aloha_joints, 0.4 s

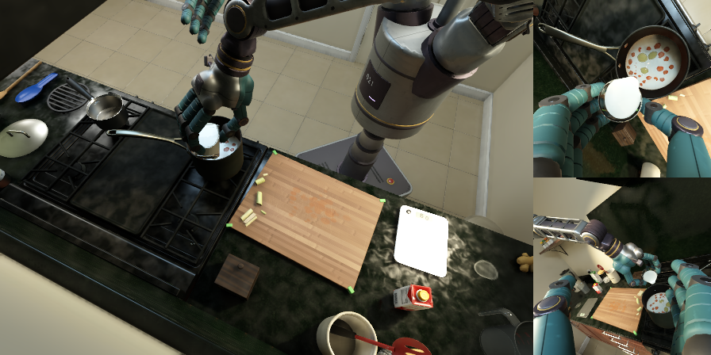R joints 25 31 4 109 70 70 -27, 703 -110 1408, 31 94 -12, 84 -33 -44, 202, tips 0 -119 232, 37 116 235, 0 116 235, -37 116 235. L joints 15 48 34 93 104 -49 -117, 858 127 1198, 39 4 -92, -91 -10 -39, 68, tips 0 46 231, 37 -44 234, 0 -51 234, -37 -37 234. Torso joints 309. Camera 898 654 1858, -20 -45 -87, -93 36 2
[0.262, 0.830, 0.602, 1.631, 1.822, -0.852, -2.036, 0.34, 0.000, 0.046, 0.231, 0.037, -0.044, 0.234, 0.000, -0.051, 0.234, -0.037, -0.037, 0.234, 0.442, 0.535, 0.075, 1.894, 1.218, 1.226, -0.469, 1.00, 0.000, -0.119, 0.232, 0.037, 0.116, 0.235, 0.000, 0.116, 0.235, -0.037, 0.116, 0.235, 0.309]

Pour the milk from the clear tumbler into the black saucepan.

[0.210, 0.829, 0.551, 1.678, 1.649, -0.823, -2.092, 0.27, 0.000, 0.025, 0.226, 0.037, -0.033, 0.232, 0.000, -0.040, 0.232, -0.037, -0.028, 0.231, 0.442, 0.535, 0.075, 1.894, 1.218, 1.227, -0.469, 1.00, 0.000, -0.119, 0.232, 0.037, 0.116, 0.235, 0.000, 0.116, 0.235, -0.037, 0.116, 0.235, 0.309]
